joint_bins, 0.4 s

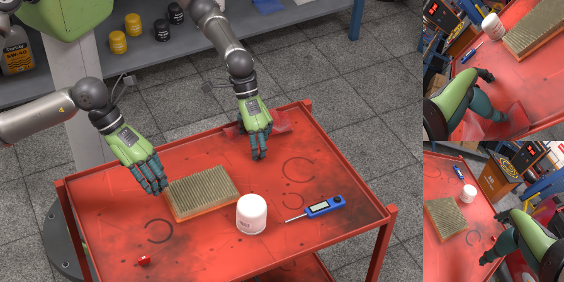R joints 38 52 -27 111 46 -85 33, 559 -315 191, 0 0 -100, 100 0 0, 96, tips 15 -12 123, 21 106 124, 4 106 125, -13 107 122, -28 104 102. L joints 39 15 -43 81 31 -65 8, 618 38 15, 0 1 -100, -85 53 1, 87, tips 16 7 123, 23 -94 125, 6 -96 125, -10 -40 66, -21 -39 59. Camera 1258 -973 1275, -42 55 -72, 81 59 -2

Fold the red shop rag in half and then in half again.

128 128 128 128 128 128 128 255 128 128 128 128 128 128 128 128 128 128 128 128 128 128 128 127 130 128 131 128 127 128 241 127 126 128 128 126 128 128 127 128 128 128 128 128 128 128
